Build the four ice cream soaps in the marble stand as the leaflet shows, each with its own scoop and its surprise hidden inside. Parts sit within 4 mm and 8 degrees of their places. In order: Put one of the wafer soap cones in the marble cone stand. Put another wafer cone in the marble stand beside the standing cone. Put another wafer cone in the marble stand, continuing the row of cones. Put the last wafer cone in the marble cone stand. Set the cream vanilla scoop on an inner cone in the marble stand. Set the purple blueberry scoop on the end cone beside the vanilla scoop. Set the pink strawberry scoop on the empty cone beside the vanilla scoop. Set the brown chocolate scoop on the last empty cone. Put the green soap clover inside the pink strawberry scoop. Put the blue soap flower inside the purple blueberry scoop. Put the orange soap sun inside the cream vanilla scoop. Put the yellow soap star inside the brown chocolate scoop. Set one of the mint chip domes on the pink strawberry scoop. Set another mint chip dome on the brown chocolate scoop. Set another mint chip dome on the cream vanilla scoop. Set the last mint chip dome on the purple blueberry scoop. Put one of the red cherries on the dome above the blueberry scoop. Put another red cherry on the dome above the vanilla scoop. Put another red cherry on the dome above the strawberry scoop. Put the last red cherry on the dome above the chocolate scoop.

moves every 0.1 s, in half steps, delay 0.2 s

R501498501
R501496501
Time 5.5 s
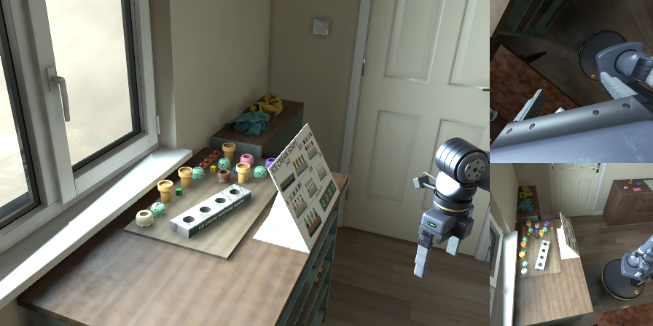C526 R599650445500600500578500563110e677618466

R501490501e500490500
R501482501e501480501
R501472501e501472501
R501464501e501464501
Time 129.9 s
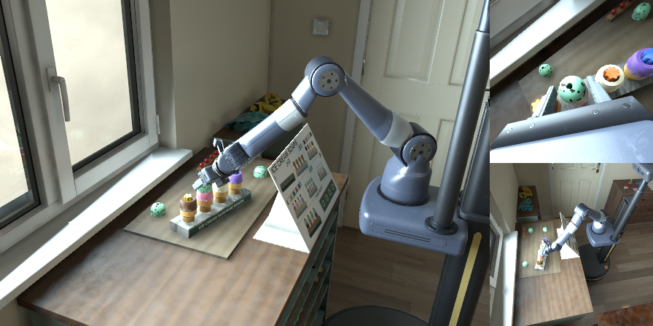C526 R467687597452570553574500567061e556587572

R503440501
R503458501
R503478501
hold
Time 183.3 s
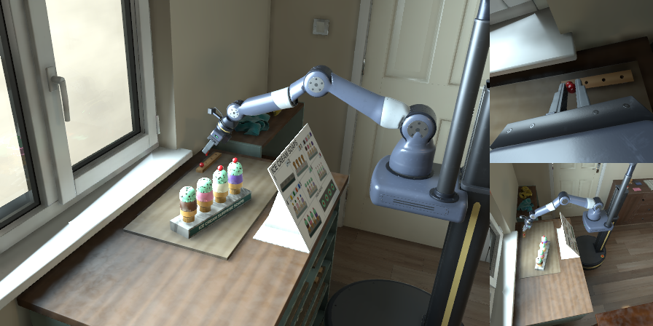C526 R463699687445582517529500596018e567612651

R507458404
R508460405499496498500
R507462404499494498500
R508464401498494501500
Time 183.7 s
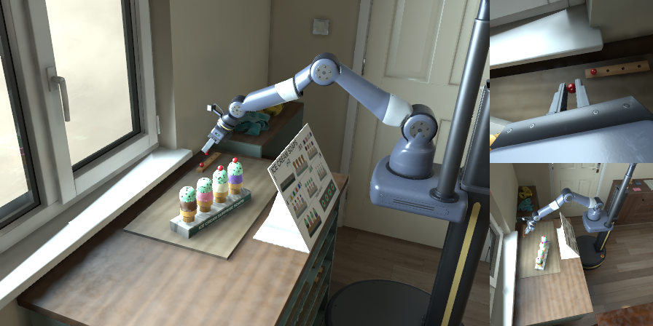C526 R464689667444582515526500597018e569600641

R508468401498496501500
R507470404500496500500
R507470404500494500500
R510470400500494500500
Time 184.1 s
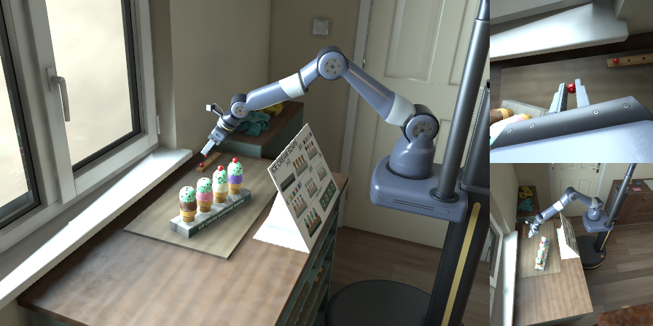C526 R465682645444582513522500597018e572592630

R510474400500496500500
R507476397500496500500
R506480402498494501500
R508482401498494501500
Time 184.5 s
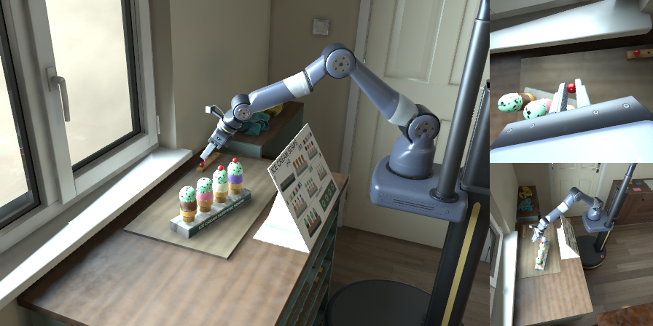C526 R466676623444582511519500598018e575588619

R509490414500496500500
R507500427500496500500
R504512460
R502516489
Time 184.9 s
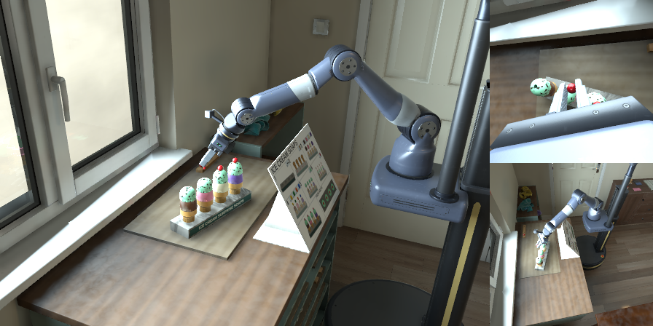C526 R466673604443582509515500599018e576587609

R502510499
hold
hold
hold
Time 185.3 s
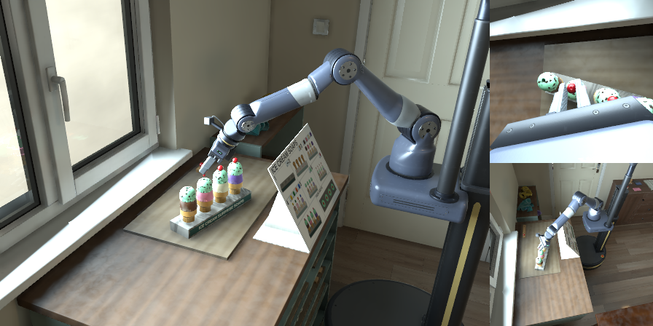C526 R467676596443582508514500599018e575589607

R503504501
R502512499
R502514499
R503510501
R503510503
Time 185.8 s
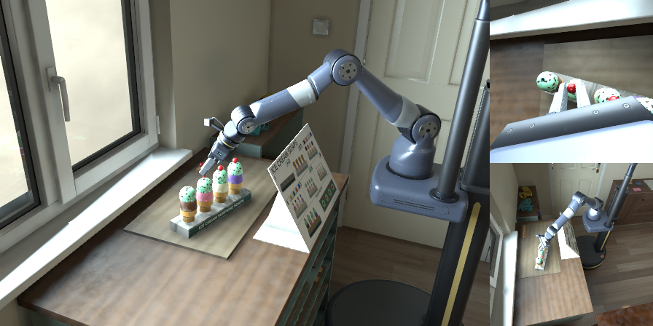C526 R467677596443582508514500599018e575590607

R503512503
R503510501
R503504501
hold
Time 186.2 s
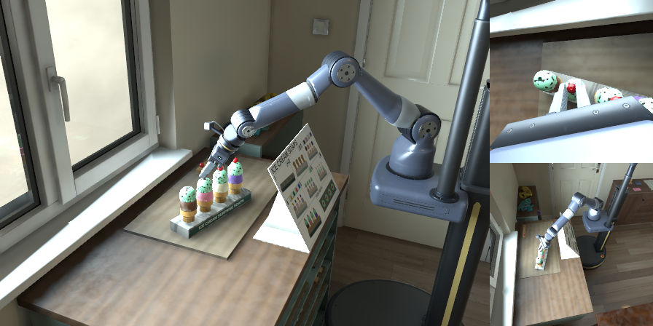C526 R467680596443582508514500599018e574591606

hold
R503498501500500500514
hold
hold
hold
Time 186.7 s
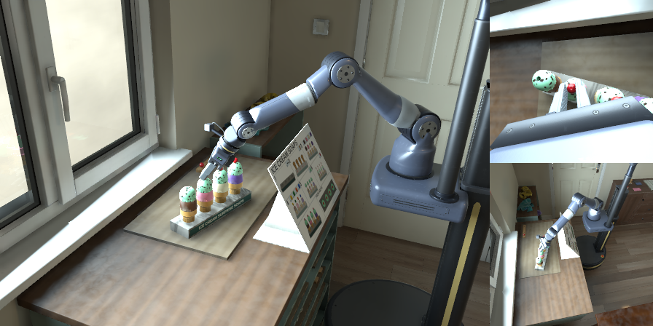C526 R467681596443582508514500599021e574592606

hold
hold
R503472501
R503448503
R502448512
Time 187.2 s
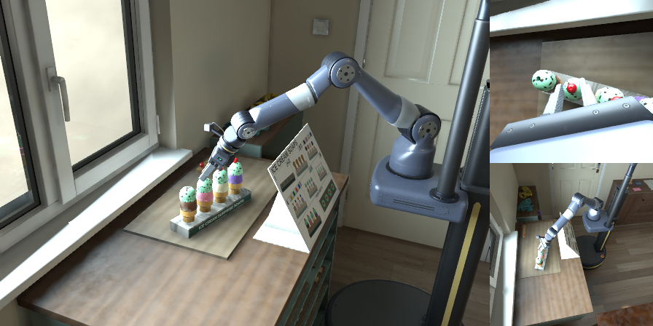C526 R467681596443582508514500599032e574592606

R501466525
R496486557501502502500
R492506588
R491520602499502503500
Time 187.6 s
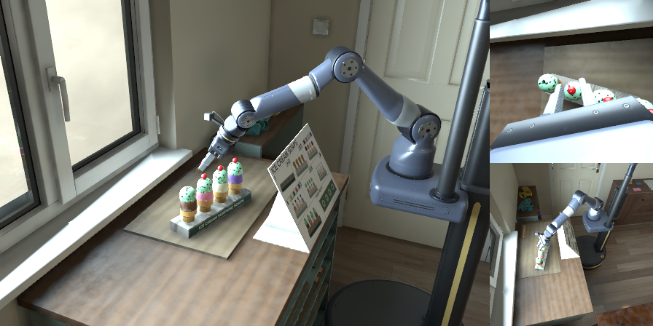C526 R467672598443582508514500599032e576587608

R492526605500504504500
R490528606501504504500
R489528604501502504500
R490532606501502504500
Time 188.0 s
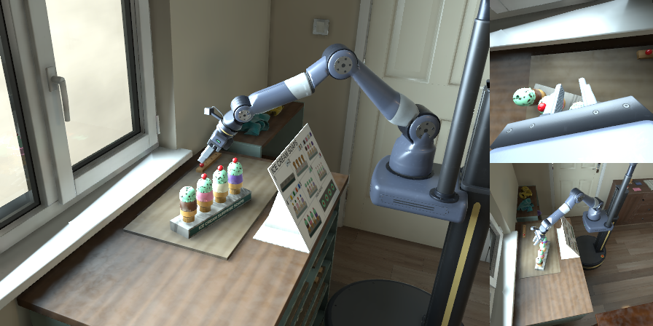C526 R464676619442581509516500599032e574588618

R492534605501504502500
R489534604499504503500
R489536604500504504500
R491538603
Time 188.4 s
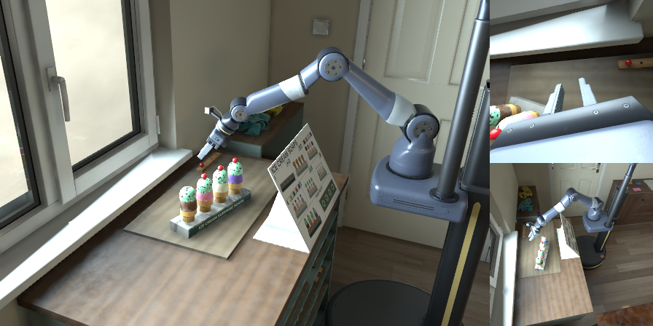C526 R462683642440580511518500598032e571594629

R491538602501502504500
R491542602501504504500
R491546602501504504500
R492548593
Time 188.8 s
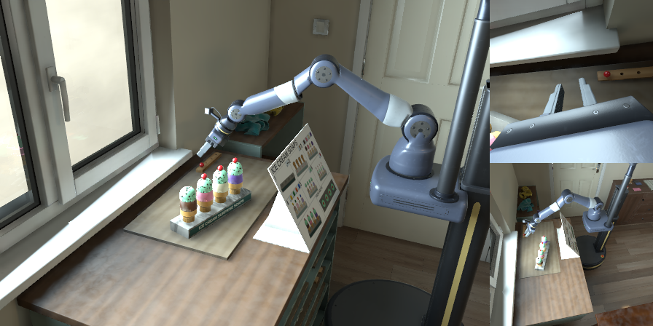C526 R459692665439578512520500598032e568603641

R494548577501502502500
R496540548
R499530522501502502500
R500516506
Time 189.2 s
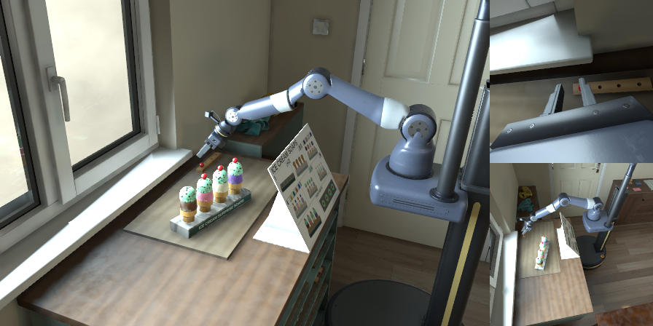C526 R457703685438577514522500598032e565617651

hold
hold
hold
hold
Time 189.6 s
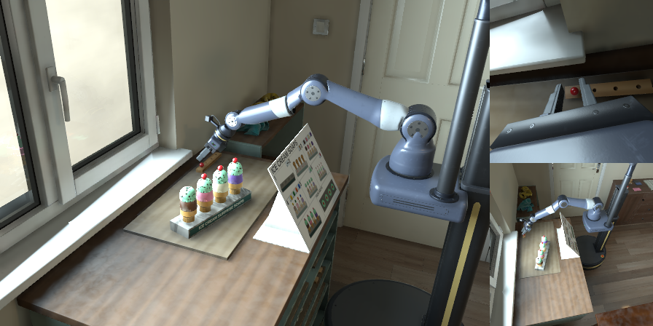C526 R457708688438577515523500597032e564622653

hold
hold
R502498499
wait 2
R504518500
R506538500
R504540500
R503528501
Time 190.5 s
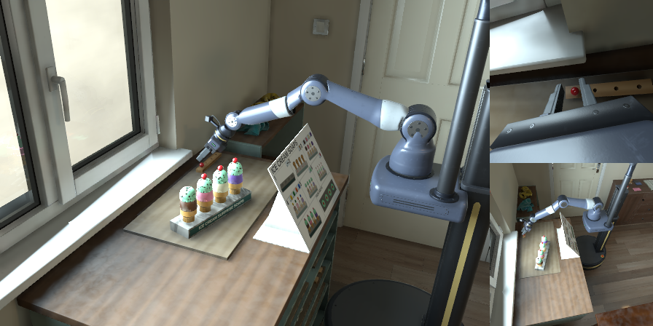C526 R457709688437577515523500597032e564623653

R503514501
hold
hold
R502496499500500500482
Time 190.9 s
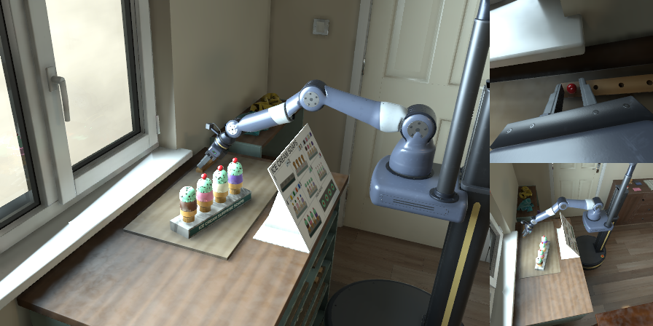C526 R458716688438577515523500597032e563628653

hold
hold
hold
hold
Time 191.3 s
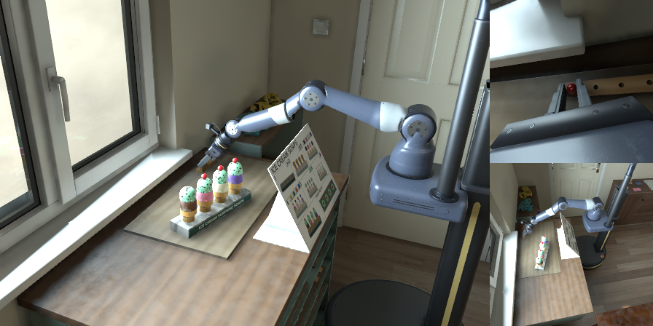C526 R458716688438577515523500597022e563628653

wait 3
R504472499500500500508
R502444493500498500500
R503422473
R504418452500496500500
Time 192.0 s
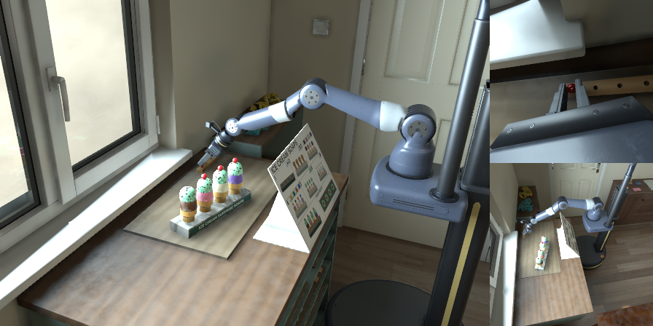C526 R458712687437577515523500597018e564626653

R502422431
R501434416500496500500
R500444406500496500500
R501452404500496500500
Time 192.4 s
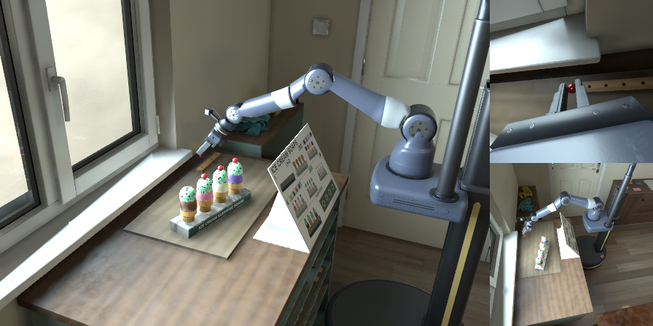C526 R457695675437576513520500598018e566611648

R501458399500494500500
R500462397498494501500
R500466397498496501500
R500470397500496500500
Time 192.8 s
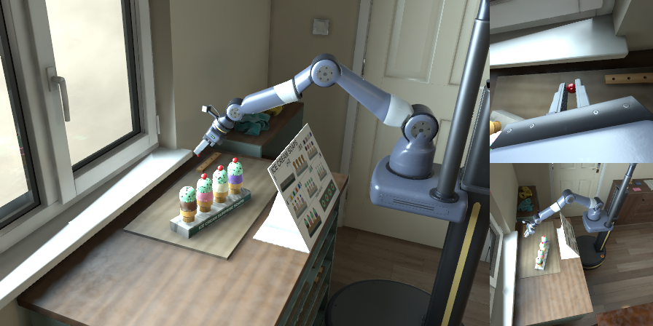C526 R457685654436576511517500599018e568600636

R500472396500494500500
R500476397500494500500
R500478396500494500500
R501480393
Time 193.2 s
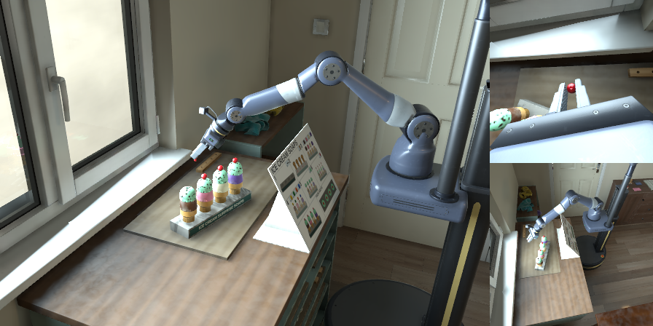C526 R456679631436576508513500599018e570595625

R501482393498496501500
R499482394498494501500
R500486396500494500500
R499486394500494500500
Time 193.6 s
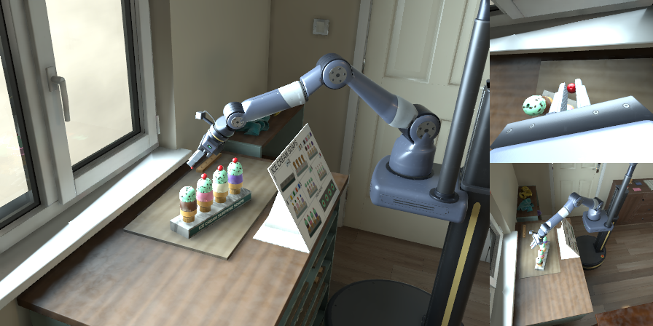C526 R455675607436576506510500600018e570595614

R500490402
R501496416500496500500
R502506448
R501512480
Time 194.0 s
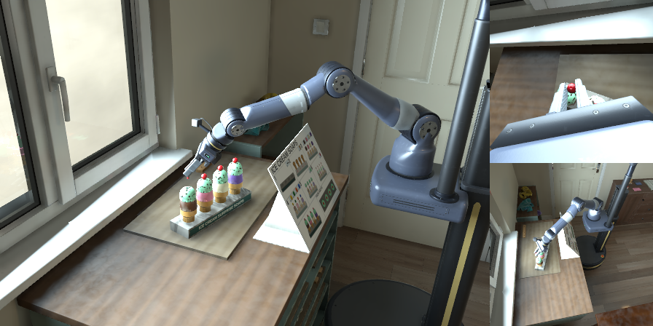C526 R455674585436577504506500600018e570598603

R500508496
hold
hold
hold
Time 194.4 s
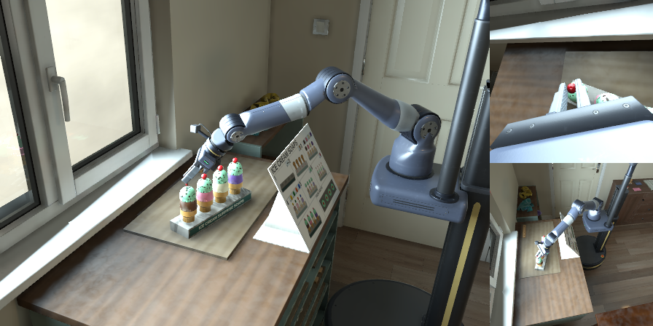C526 R454676580436577503505500600018e570602600

hold
R503498503
hold
R503498503
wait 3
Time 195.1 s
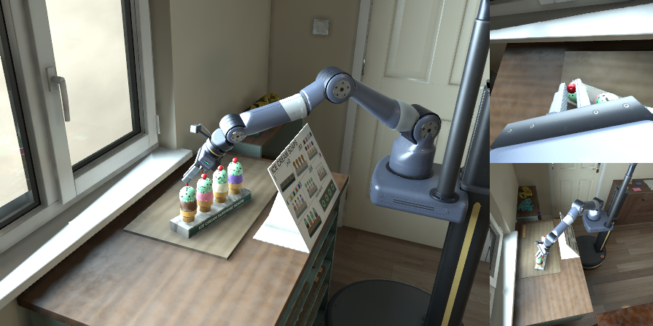C526 R454676580436577503505500600018e570602600

R503502501
R504508500
R504512500
R503510501
R503512501
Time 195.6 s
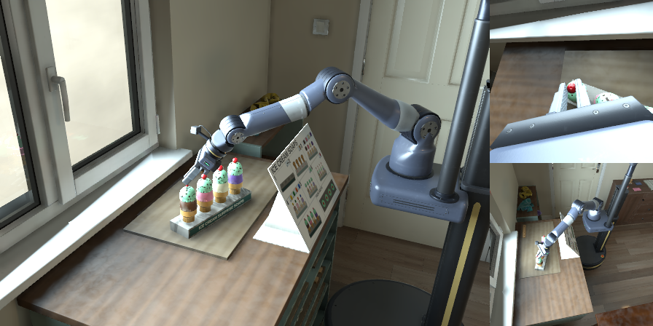C526 R455677580436577503505500600018e569602600

R503514501
R503510501
R503504501
hold
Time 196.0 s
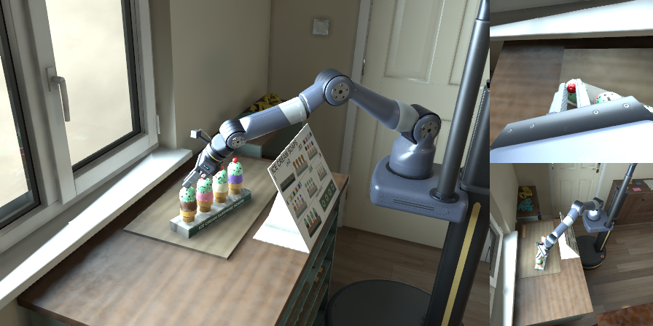C526 R455681580436577503505500600018e569603600

hold
R503498501500500500514
hold
hold
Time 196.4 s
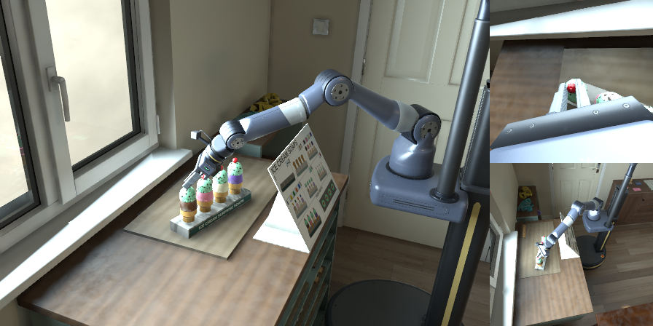C526 R455681580436577503505500600019e569604599

hold
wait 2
R505474502
R510450505499500498517
R523432515500500494500
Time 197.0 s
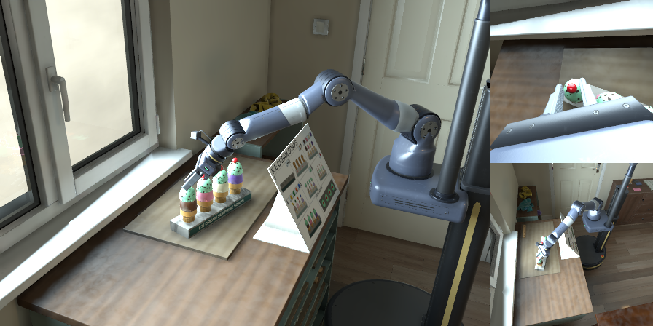C526 R454681580436577504505500600032e569604599

R535426525499500492540
R547426534498500490540
R558434542500500487540
R562444547501500485540
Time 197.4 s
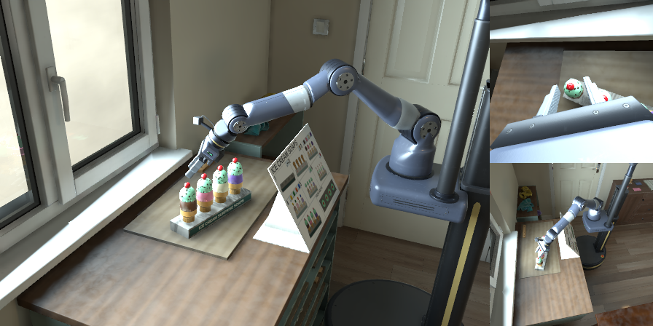C526 R459668583439579503505500600053e573594602

R564454547500500487539
R552472538498500490500
R538488529499500492500
R520498514
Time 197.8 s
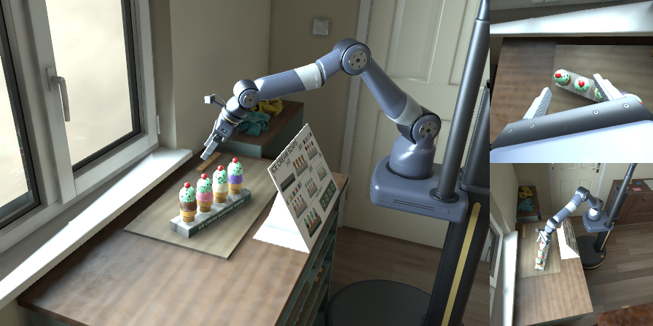C526 R469657591446584503505500600085e583580608

R508498505
hold
hold
hold
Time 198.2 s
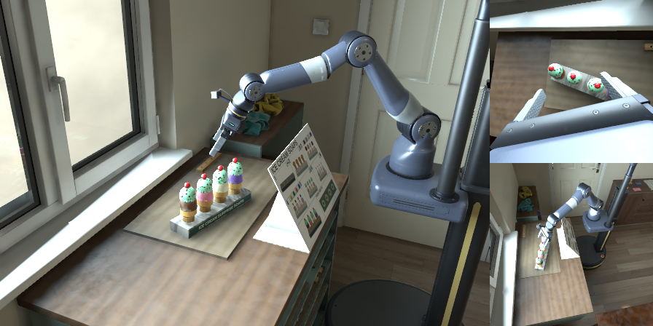C526 R476654596450586502505500600110e586576610

hold
hold
hold
hold
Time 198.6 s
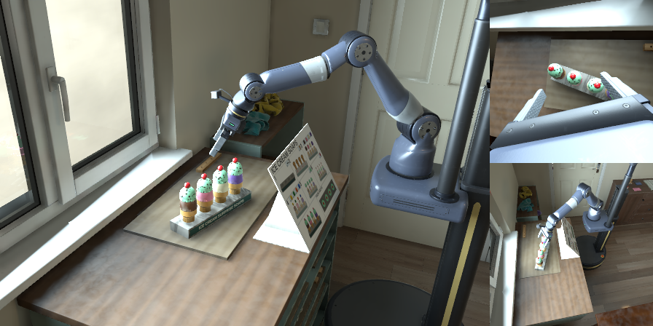C526 R476654596450586502505500600110e586576610

hold
hold
hold
hold
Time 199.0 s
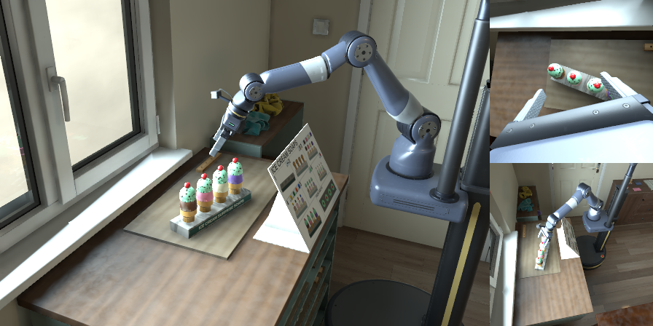C526 R476654596450586502505500600110e586576610

done
